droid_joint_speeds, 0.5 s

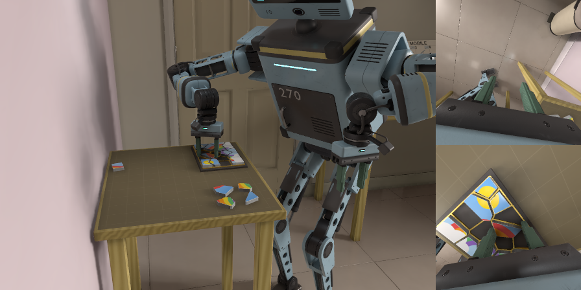R joints 92 55 -86 130 -111 87 40, 366 -217 25, -1 0 -100, 58 -81 0, 54. L joints -22 105 35 137 85 -72 -56, 340 338 94, 0 0 -100, 91 -41 0, 52. Torso joints 399. Base. Camera 1185 766 542, -62 -70 -35, -75 66 -1

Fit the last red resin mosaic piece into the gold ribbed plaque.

[0.00, 0.00, 0.00, 0.00, 0.00, 0.00, 0.00, 0.37, 0.00, 0.00, 0.00, 0.00, 0.00, 0.00, 0.00, 0.53, 0.000, 0.000, 0.000, 0.000]
